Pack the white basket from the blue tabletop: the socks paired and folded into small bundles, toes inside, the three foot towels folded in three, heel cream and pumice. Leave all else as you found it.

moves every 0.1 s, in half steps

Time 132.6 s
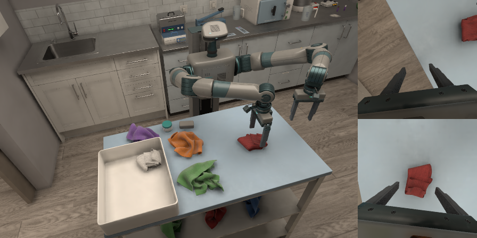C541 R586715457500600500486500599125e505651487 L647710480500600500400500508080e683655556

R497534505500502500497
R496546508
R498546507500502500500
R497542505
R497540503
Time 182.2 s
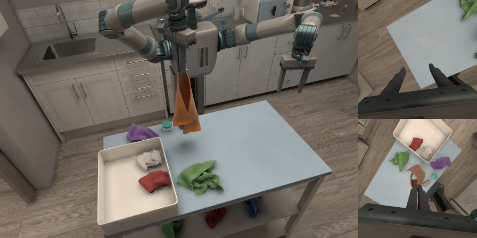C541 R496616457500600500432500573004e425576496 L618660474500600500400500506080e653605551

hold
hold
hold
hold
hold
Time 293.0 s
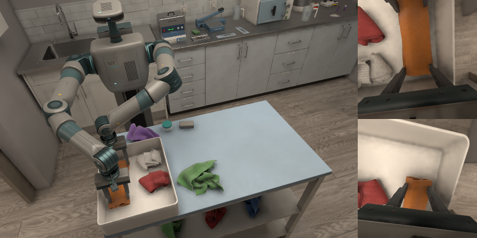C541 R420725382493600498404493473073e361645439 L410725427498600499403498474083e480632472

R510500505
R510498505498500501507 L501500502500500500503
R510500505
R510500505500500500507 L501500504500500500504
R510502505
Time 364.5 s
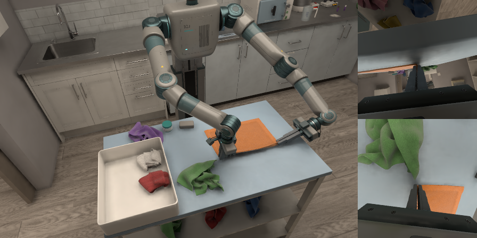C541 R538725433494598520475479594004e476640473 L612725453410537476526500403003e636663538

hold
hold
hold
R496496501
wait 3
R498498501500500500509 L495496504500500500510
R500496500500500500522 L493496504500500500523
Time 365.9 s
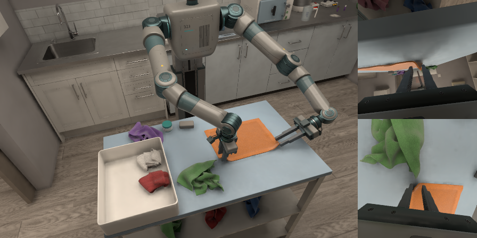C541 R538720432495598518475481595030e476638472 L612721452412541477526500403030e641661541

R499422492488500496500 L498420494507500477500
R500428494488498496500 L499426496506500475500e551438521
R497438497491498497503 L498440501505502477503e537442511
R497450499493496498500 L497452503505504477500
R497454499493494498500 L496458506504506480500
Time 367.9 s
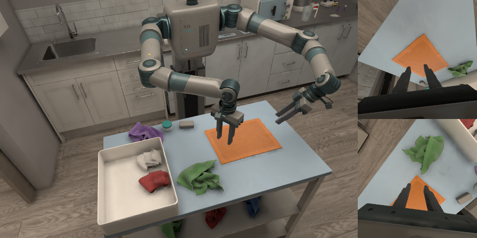C541 R539690430499600500424499565045e463619468 L608692464449584518466500406045e651629537

R499492503499456498500 L485492543496544487500e491478484
R499496503499468498500 L488494534497532491500e492490488
R499498503500482500500 Le492496490
hold
L499498503500502500500
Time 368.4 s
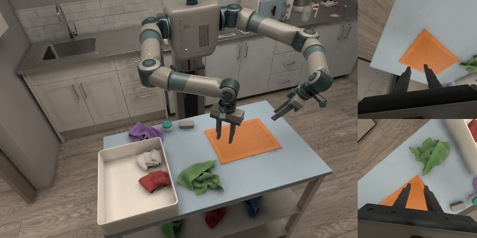C541 R539689430500600500413500550045e463619467 L606692469457587525450500413045e651626536

hold
R496498501
hold
R510498505500494500500 L490498514496506495500
R537500509500484500500 L479500537492520488500
R562502515500472500500 L468500557487530481500
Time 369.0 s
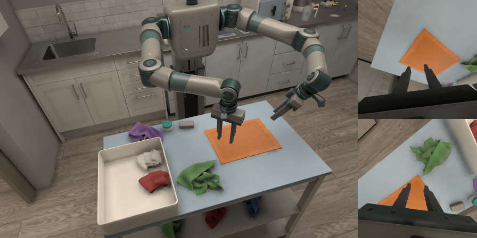C541 R541690430500600501412500547045e465619468 L605692471460588525447500415045e652626537

R576504519499468498500 L461502568484538478500
R579506522497466499500 L459502566482538478500
R579506522497466499500 L458502563480538479500
R579506522497464499503 L458500556481538481503
R577506523500464500500 L458500550482536483500e503488501
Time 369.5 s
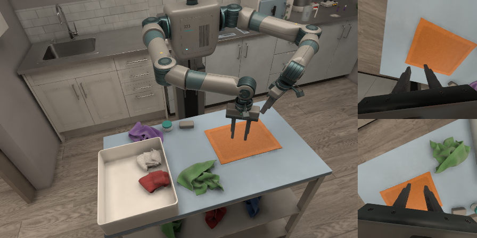C541 R558691433500600500403500525048e480620470 L598693484480596521427500432048e656623542

R577504523500466500500 L456500546482536485500e499486496
R577504523498466501500 L455502542483534487500
R576504525497466499500 L454502539484534489500
R577506527496466499500 L451502535484532491500
R575506528495466497500 L449502532483532493500
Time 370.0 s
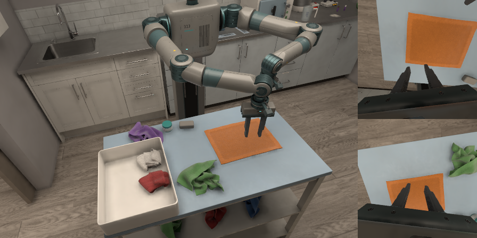C541 R574692438500600500400500500048e497620476 L589694492494599512412500452048e656621541

R575506528493466498500 L448500528483530493500
R575504528493468498500 L449502523484530495500
R573504530493468498500 L447502518485528494500
R559504527493474498500 L454502513488522496500
R535502518496482499500 L469500508493514498500
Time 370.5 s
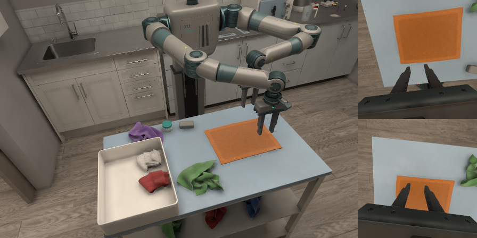C541 R590694443501600496403500477048e512620483 L579694496499600501404500471048e653621537

L485498505497506499500
R501498504
hold
hold
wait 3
R495496504
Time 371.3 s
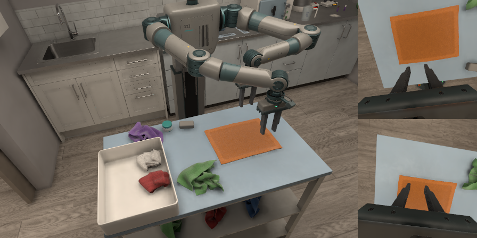C541 R592694444501600495403500474048e514620485 L578694497500600500404500474048e652621537

hold
hold
hold
R497498503
R497506503e508512506 L498506501e500506500
R497518503e508524506 L498518501e500518500
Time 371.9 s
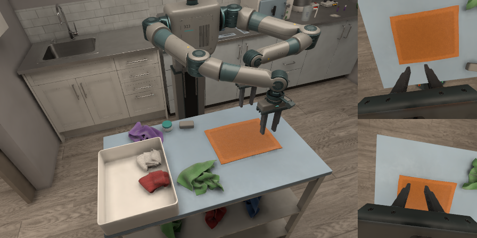C541 R592695444501600495403500474048e514620485 L578695497500600500404500474048e652622537

R497536503e508542506 L498536501e500536500
R496550501e508556506 L496550501e500552500
R496564501e508566506 L497566503e500566500
R497568503e509570508 L497570503e498570501
R497560503e508562506 L497562503e500562500
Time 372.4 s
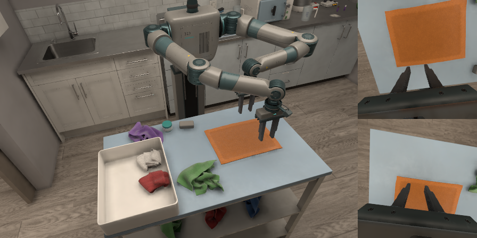C541 R592707444501600495403500474048e514631485 L578707497500600500404500474048e652632537

R497556503e508560506 L498556501e500558500
R496556501e508560506 L498554501e500558500
R496556501e508562506 L498556501e500562500
R497558503e508564506 L498558501e500562500
R497556503e508562506 L498558501e500562500
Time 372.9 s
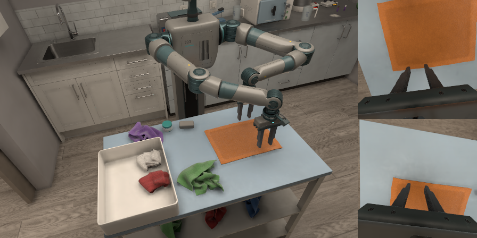C541 R592719444501600495403500474048e514643485 L578719497500600500404500474048e652644537

R497554503e506562504 L496554501e500560500
R496544501e506556504 L496544501e499554498
R496530501e506542504 L496530501e500542500
Le499520498
hold
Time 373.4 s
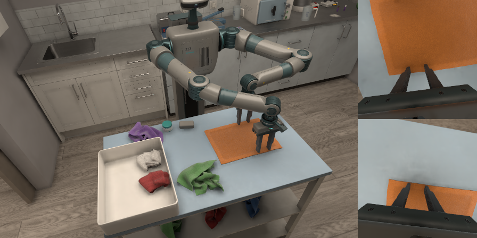C541 R592726444501600495403500474048e514653485 L578727496500600500404500474048e652653537

hold
hold
R497500503
hold
hold
R496504501 L499504503
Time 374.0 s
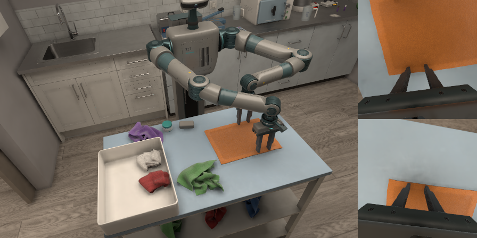C541 R592727444501600495403500474048e514653485 L578727497500600500404500474048e652653536

R496510501 L499510503
R496514501 L499516503
R499516503 L498518501
R496514501500500500497 L498516501500500500497
L498512501500500500496
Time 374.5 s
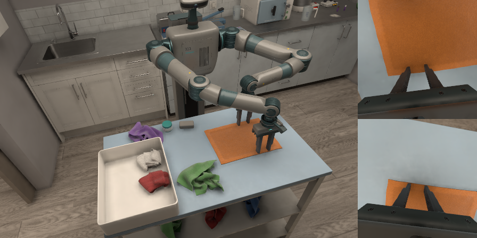C541 R592728444501600494403500474045e514654485 L578728497500600500404500474048e652654537

R496510501 L498508501500500500509
R496508501 L498506501
hold
R496506501
R496506501500500500503 L498504501
hold
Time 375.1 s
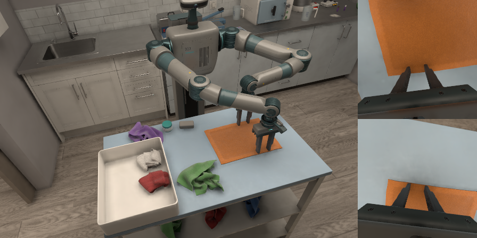C541 R592728444501600495403500474048e515654485 L578728497500600500404500474047e652654537

R496506501500500500497
hold
hold
hold
hold
R496506501500500500496 L498504501500500500494
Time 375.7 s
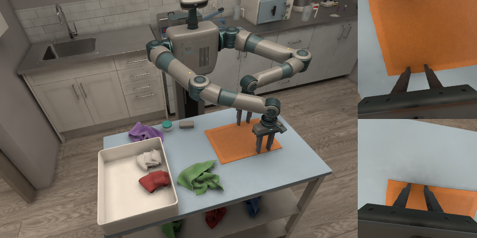C541 R592728444501600495403500474041e515654485 L578728497500600500404500474047e652654537

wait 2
R496504501
R496504501500500500494 L498504501500500500494
hold
R496506501
L498506501
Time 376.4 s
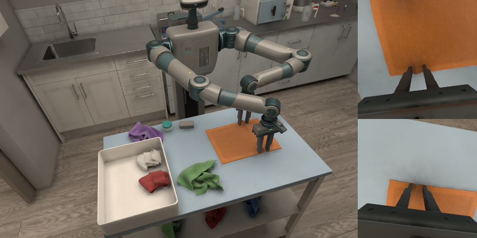C541 R592728444501600495403500474036e515654485 L577728497500600500404500474035e652654537

R496506501500500500494 L498504501500500500494
hold
hold
R497504503
R497504503500500500494 L498506501500500500494
R496506501
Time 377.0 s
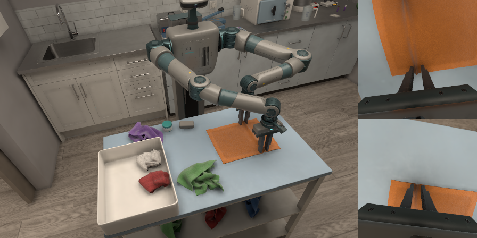C541 R592728444501600495403500474024e515654485 L577728497500600500404500474023e652654537

L498504501
hold
R496504501500500500494 L498504501500500500494
hold
R496506501
hold
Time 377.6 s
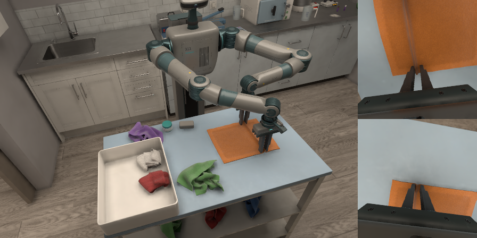C541 R592728444501600495403500474018e515654485 L577728497499600500404499474018e652654537

R496506501500500500494 L499504503499500498494
hold
hold
L498506501
R497504503500500500494 L498506501502500499494
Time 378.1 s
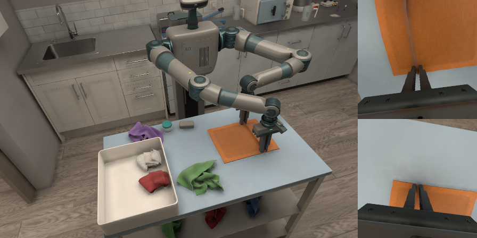C541 R592728444501600495403500474005e515654485 L578728497500600499404500473005e652654537

R496504501500500500494 L498504501502500499494
L498504501
R494506502
hold
R496506501500500500490 L498504501500500500490
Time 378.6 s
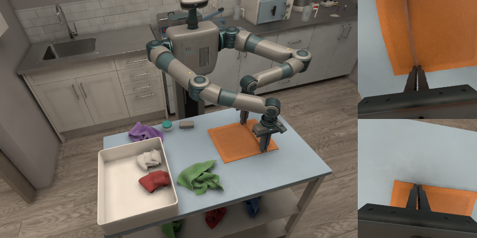C541 R592728444502600495403500474004e514654485 L578728497500600500404500473005e652654536

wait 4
L498506501
hold
L498504501
hold
hold
R483478499 L487478498
R469450496 L473450494
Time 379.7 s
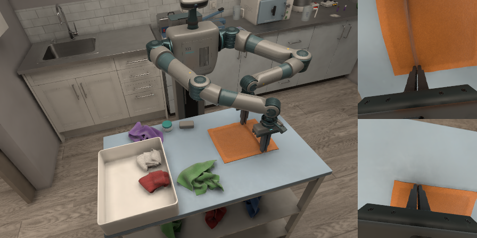C541 R592728444501600495403500474004e514654485 L577728497500600500404500473004e652654536

R455426492 L459426491500502500500
R449412492 L453414491
R444414491 L446414491
R439416489 L443416487
R434420484500500500500 L434420484
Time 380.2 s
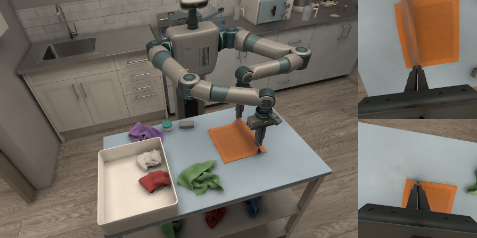C541 R582712442501600494403500474004e502645478 L568712494500600500403500474004e645646529

R427422482 L429422482e441446450
R420424480 L422424482e437446449
R418424481 L420424480e433448451
R418422481500500500500 L418424481
R420424482 L420426482
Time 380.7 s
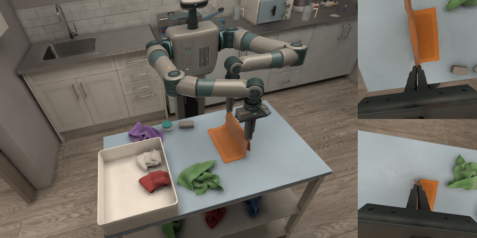C541 R567697438502600494403500474004e486636472 L553697490500600500403500474004e632635519

R424424481498500501500 L424424481
R429422482 L429422482
R435420482497500499500 L435420482
R440416478 L440418478
R446416472 L446416472
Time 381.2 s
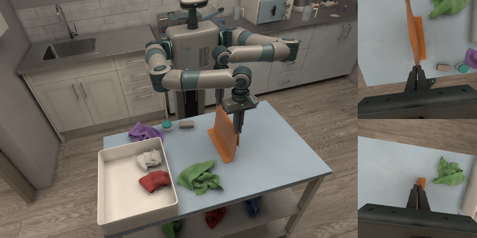C541 R553681433502600493403500474004e473627470 L539681486500600500403500474004e618624512

R451414466 L451414466
R458418463498500501500 L458418463
R466420463 L466422463
R475426464496500499500 L475428464e458444501
R482432464 L482430464e463434508
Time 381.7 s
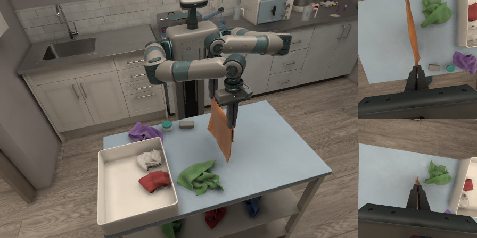C541 R544664425502600492403500474004e470618471 L530664478500600501403500474004e607614510

R486436465496500499500 L488436464e465440509
R490438463496500499500 L491438461
R493442460493500498500 L495444460
R498446456 L496446457e463466504
R502452455493500498500 L502450455e465458508
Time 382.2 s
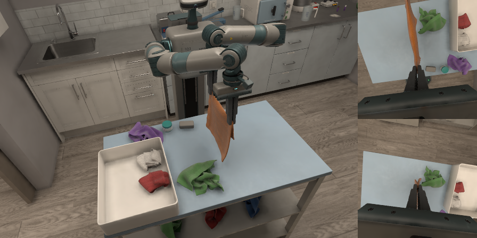C541 R542652417503599489403500474004e476612474 L528652469500600501403500474004e599604511

R504456456 L505454458e466462507
R505468471494500500500 L507468470
hold
hold
hold
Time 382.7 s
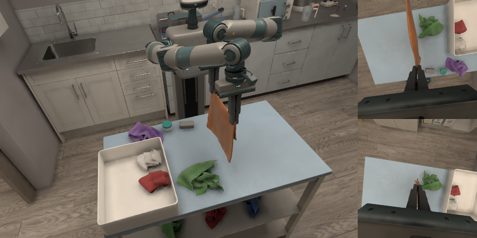C541 R543647411503599487403500474004e484608478 L529646463500600500403500474004e595599512

hold
hold
R499498504
hold
L501498504
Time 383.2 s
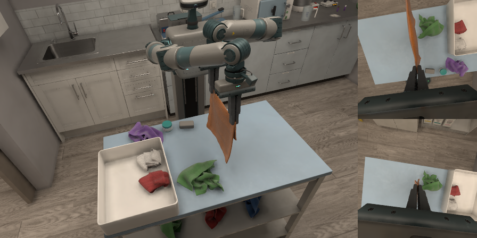C541 R543646411503599486403500474004e484608478 L529646463500600500403500474004e595599512

hold
hold
L501498504
hold
hold
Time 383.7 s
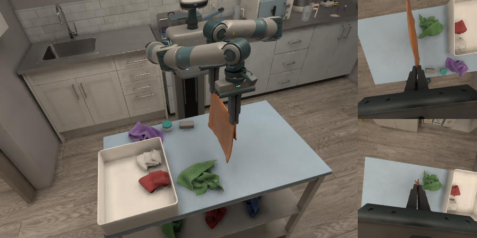C541 R543646411503599486403500474004e484608478 L529646463500600500403500474004e596599513

hold
hold
hold
hold
hold
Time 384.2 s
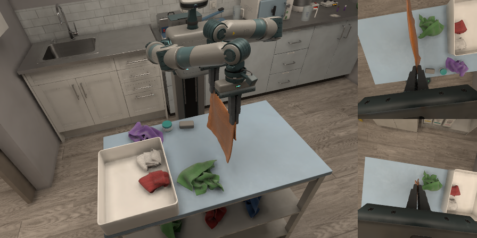C541 R543646411503599486403500474004e484608478 L529646463500600500403500474004e596599513

hold
hold
hold
hold
B500497500
B500491500
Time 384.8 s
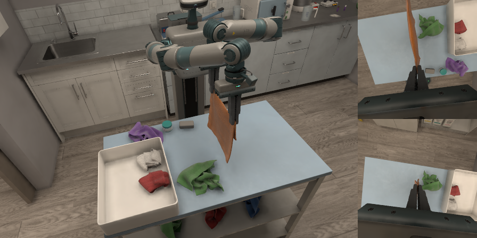C541 R543646411503599486403500474004e483608477 L529646463500600500403500474004e595599512

B500481500
B500471500
B500461500
B500453500
B500446500
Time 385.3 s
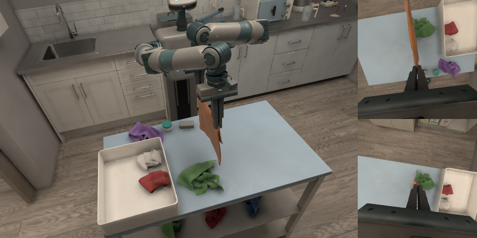C541 R524646405503599486403500474004e468608473 L511646458500600500403500474004e580599508

B500440500
B500435500
B500431499
B500429499
B500428499
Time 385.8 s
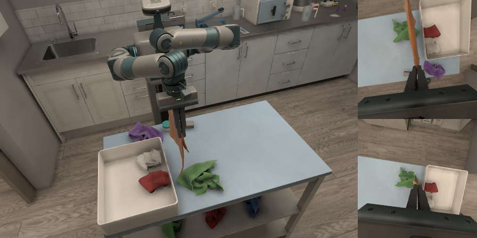C541 R490646396503599486403500474004e435608464 L477646449500600500403500474004e547599499

B500429500
R499498504 B500431500
B500434500
B500439499
B500445500
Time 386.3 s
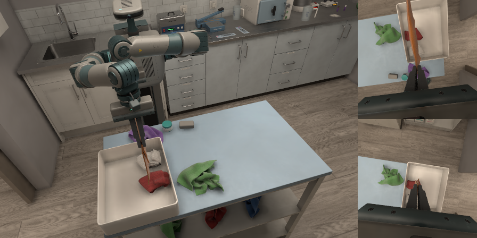C541 R456646387504599486403500474004e401608455 L442646440500600500403500474004e513599489

B500452500
B500459500
L506498504 B500468499
B500477500
B500487500
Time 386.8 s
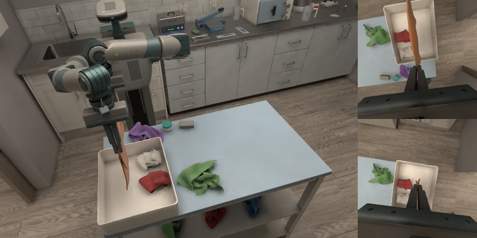C541 R439646382504599486403500474004e382608450 L425646435500600500403500474004e494599484

hold
hold
hold
hold
hold
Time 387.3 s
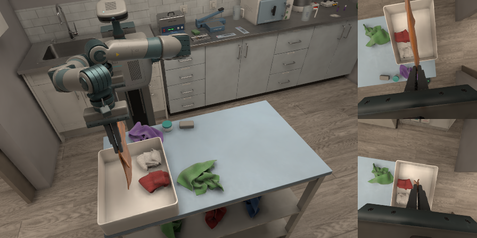C541 R439646382503599486403500474004e380608449 L426646435500600500403500474004e493599484

hold
hold
hold
R502498506
hold
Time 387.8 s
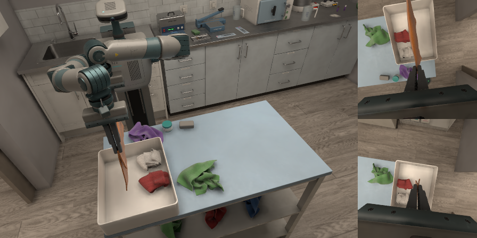C541 R439646382503599486403500474004e380608449 L426646435500600500403500474004e492599484

hold
hold
hold
hold
hold
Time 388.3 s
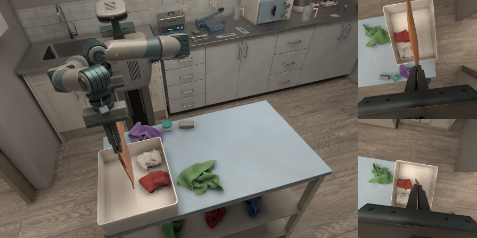C541 R439646382503599486403500474004e380608449 L426646435500600500403500474004e492599484

hold
hold
hold
hold
hold
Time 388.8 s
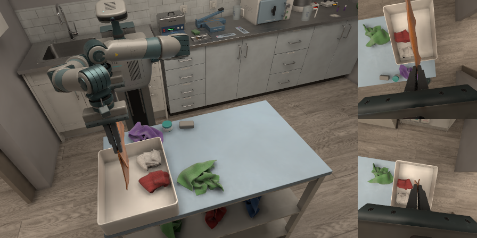C541 R439646382503599486403500474004e380608449 L426646435500600500403500474004e492599484

hold
hold
hold
hold
hold
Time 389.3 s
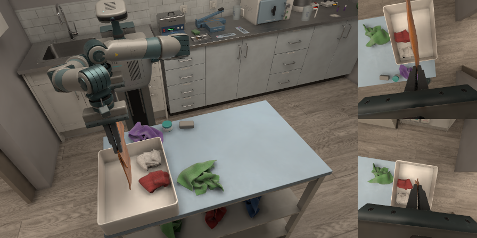C541 R439646382503599486403500474004e380608449 L426646435500600500403500474004e492599484

hold
hold
R504532507 L503532503
R507566508502500499500 L506564504
R509590508 L506590504
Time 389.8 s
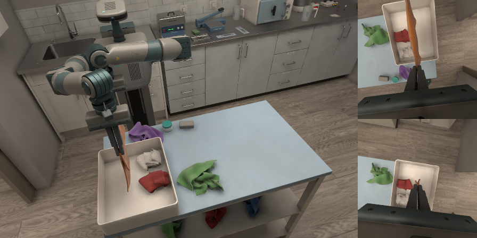C541 R440652383503599487403500474004e379610448 L426652435500600500403500474004e494601483

R506592506504500499500 L503592503
R504582507 L503582503
R501572508 L500572506e513540489
R496560506 L497560505e505532490
R492550503 L492550503
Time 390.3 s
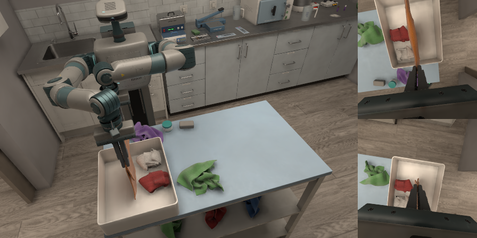C541 R440669383504599488403500474004e373620444 L426669435500600500403500475004e498610481

R485544499 L487544498500498500500
R480540496 L480542496
R473540496 L473540496
R469540496 L469540496
R464542493 L464542493
